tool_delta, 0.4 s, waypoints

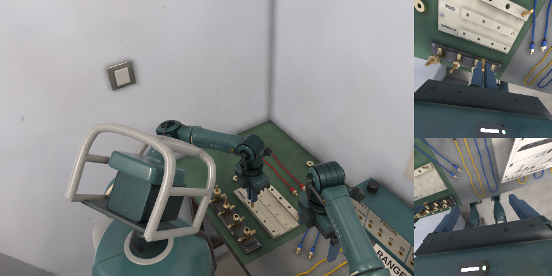R 200 830 594, 0 100 0, 39 0 -92, 110. L 66 962 852, 1 100 1, 57 0 -82, 6. Base. Camera 1096, -5 64 77, 100 8 0

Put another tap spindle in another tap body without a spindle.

R500500499 L447485510500499500494
